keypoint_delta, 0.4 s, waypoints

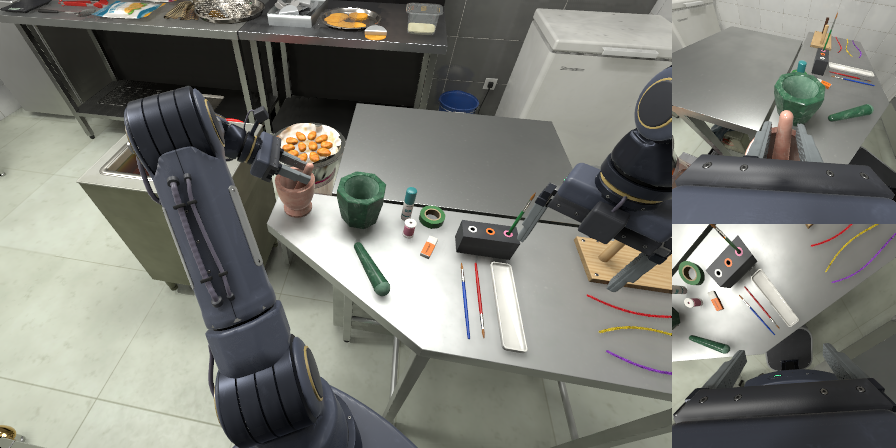R 320 373 270, 0 100 0, 73 0 -69, 110. L -74 511 610, 86 52 3, 4 -2 -100, 34. Camera 631, 0 75 66, 100 0 0

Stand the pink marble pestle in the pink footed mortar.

R500500500500499500500500500 L486489499500500486499501514
